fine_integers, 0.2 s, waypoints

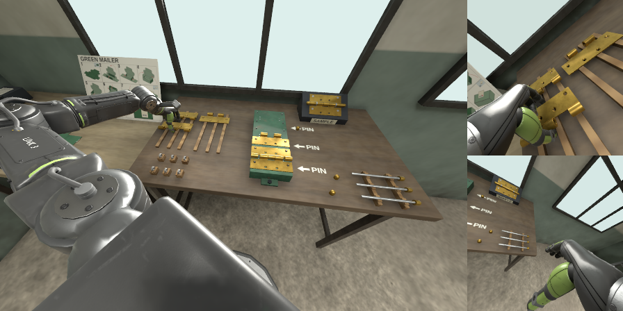R 395 -312 1118, 0 0 -100, 100 0 0, 96, tips 15 -12 123, 21 106 124, 4 106 125, -13 107 122, -28 104 102. L 384 623 838, -1 -2 -100, -87 -49 2, 36, tips 15 -12 124, 14 -83 126, 6 -44 67, -10 -40 59, -21 -40 54. Base. Head 37 50. Camera 82 48 1318, 51 39 -77, 60 -80 0
39500,-31244,111844,-22213,-22202,19,9600,1496,-1204,12306,2111,10564,12424,395,10632,12533,-1254,10668,12163,-2815,10436,10223,38398,62262,83835,26960,-15746,-46,3618,1453,-1236,12445,1442,-8350,12557,627,-4358,6692,-954,-4001,5909,-2125,-3976,5369,0,0,0,6476,8712

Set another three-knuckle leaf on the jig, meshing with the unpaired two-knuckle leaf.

39547,-31201,111838,-22200,-22190,16,9600,1492,-1200,12307,2112,10562,12425,393,10631,12533,-1256,10666,12164,-2816,10434,10224,38417,62231,85910,26946,-15728,-60,2119,1574,-2708,12272,1583,-6727,12445,627,-4358,6493,-954,-4094,5708,-2117,-4071,5228,-14,3,-1,6467,8711
